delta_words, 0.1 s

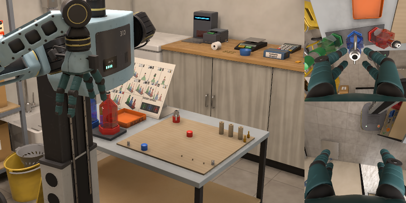R -177 354 1007, 0 100 0, 48 0 88, 112, tips 19 -66 131, 19 66 131, -19 66 131, -19 -66 131. L -323 575 1991, 0 100 0, 75 0 -67, 36, tips 19 26 131, 19 -26 131, -19 -26 131, -19 26 131. Base. Camera 839, 0 33 94, 100 1 0

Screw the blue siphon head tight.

R right 0i500500500m500500500r500500500 L up 1 ccw 35 close 1t499501500i500500500m500500500r500500500 B500500500
